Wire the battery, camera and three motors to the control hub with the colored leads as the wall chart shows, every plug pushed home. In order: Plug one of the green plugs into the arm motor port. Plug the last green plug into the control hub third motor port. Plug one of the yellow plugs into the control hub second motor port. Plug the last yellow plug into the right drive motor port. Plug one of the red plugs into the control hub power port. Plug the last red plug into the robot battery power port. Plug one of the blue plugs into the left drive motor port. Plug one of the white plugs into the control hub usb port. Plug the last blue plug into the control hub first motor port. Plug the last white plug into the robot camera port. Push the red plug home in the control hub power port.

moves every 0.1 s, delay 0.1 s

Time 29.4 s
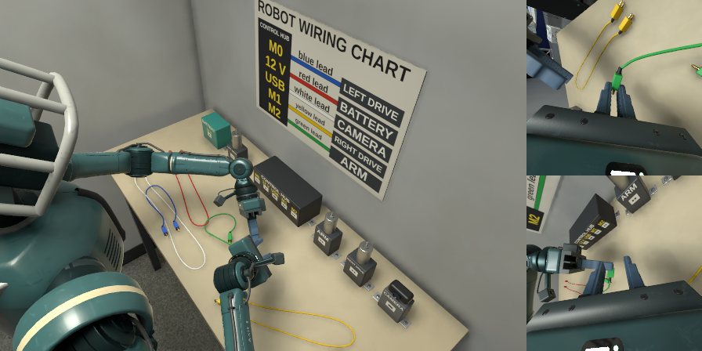C544 R497701391531558575550557435034e488683276 L493714403524570433476571566011e405674446

R493514509 L516496499491481494500
L510497499494488496500
R500500500 L505499499497494498500
hold
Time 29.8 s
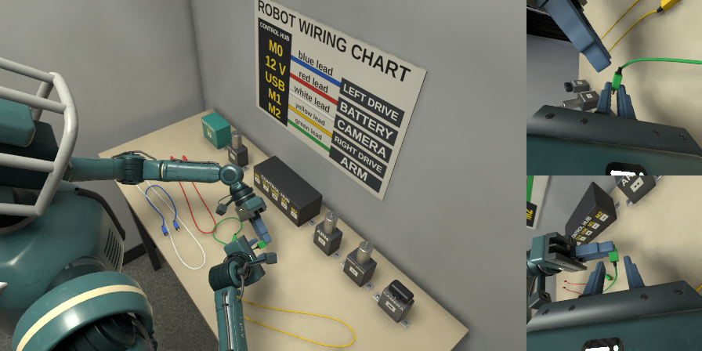C544 R494707395531558575550557435034e485688280 L500712403548558434465581547011e399681445

hold
hold
hold
hold
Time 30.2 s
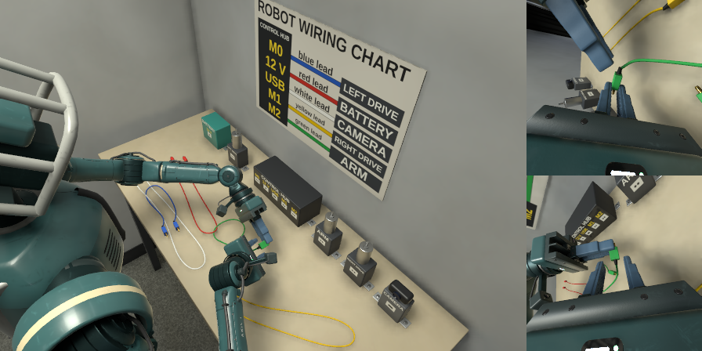C544 R494707395531558575550557435034e485688280 L501712402550557435465582545011e398681444

R502504505501501499500
R504508510503501498500
R505510512
R505509511
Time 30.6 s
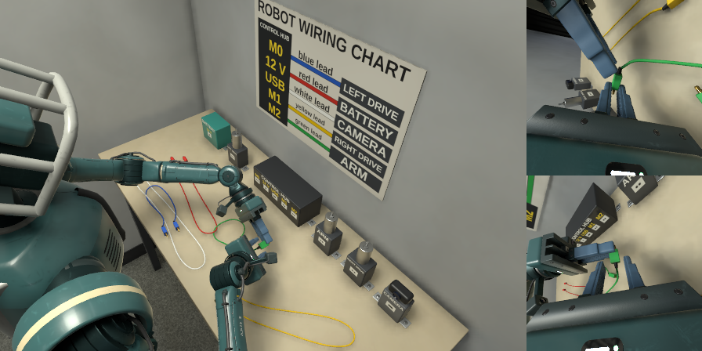C544 R495709398533556576550558436034e484689281 L501712402550557435465582545011e398681444

R505507511
R503507510
R502504506
hold
